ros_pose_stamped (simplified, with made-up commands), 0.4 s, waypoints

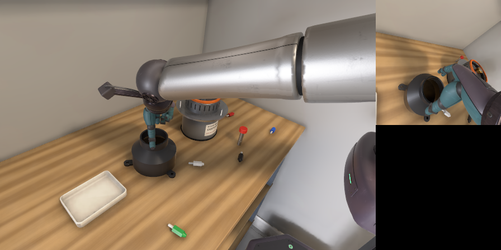R 626 201 117, 0 0 -100, 63 -78 0, 96, tips 15 -10 124, 24 104 125, 6 103 126, -10 40 66, -21 39 60. Base. Camera 307 546 483, 42 -70 -58, -82 -56 8
pose: {position: {x: 0.6257, y: 0.2011, z: 0.1173}, orientation: {x: 0.943, y: 0.334, z: 0.002, w: 0.001}}
gripper: {position: 0.0960}
thumb: {thumb_x: 0.0153, thumb_y: -0.0096, thumb_z: 0.1238}
index: {index_x: 0.0239, index_y: 0.1039, index_z: 0.1249}
middle: {middle_x: 0.0064, middle_y: 0.1033, middle_z: 0.1255}
ring: {ring_x: -0.0097, ring_y: 0.0399, ring_z: 0.0659}
little: {little_x: -0.0211, little_y: 0.0390, little_z: 0.0595}
base: {forward: 0.0000, left: 0.0000, turn_left: 0.000}

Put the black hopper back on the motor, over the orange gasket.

pose: {position: {x: 0.6257, y: 0.2011, z: 0.0933}, orientation: {x: 0.943, y: 0.334, z: 0.002, w: 0.001}}
thumb: {thumb_x: 0.0153, thumb_y: -0.0098, thumb_z: 0.1243}
index: {index_x: 0.0238, index_y: 0.1030, index_z: 0.1251}
middle: {middle_x: 0.0064, middle_y: 0.1034, middle_z: 0.1253}
ring: {ring_x: -0.0098, ring_y: 0.0398, ring_z: 0.0659}
little: {little_x: -0.0208, little_y: 0.0391, little_z: 0.0595}
